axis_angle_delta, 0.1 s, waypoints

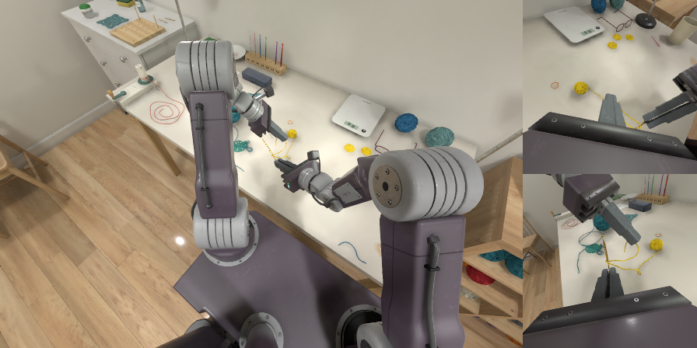R 361 232 813, 28 81 -52, 94 -33 0, 4. L 450 277 837, 38 -55 -75, -82 -57 0, 0. Camera -3 42 1417, 41 31 -86, 59 -81 0

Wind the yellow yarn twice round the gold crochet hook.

right position: -0.1 0.0 0.0; gripper: 0.2
left position: -6.8 -2.5 4.0; rotation: -0.87 -0.26 -0.42 0.7
